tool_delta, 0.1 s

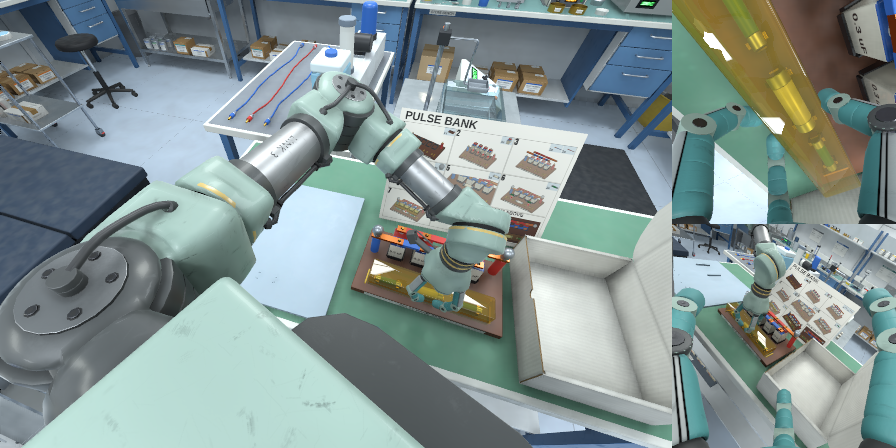R 374 303 -49, -33 12 94, 94 11 32, 142, tips 0 -82 147, 71 41 147, -71 41 147. L 205 576 270, -4 100 4, 34 -2 94, 46, tips 0 41 147, 16 -20 143, -16 -20 143. Base. Head 39 51. Camera 635, 0 78 63, 100 0 0

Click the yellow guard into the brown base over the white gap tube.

R500500500500500500500 L498500503500497500485t500465486i481521486m519521486 B500500500
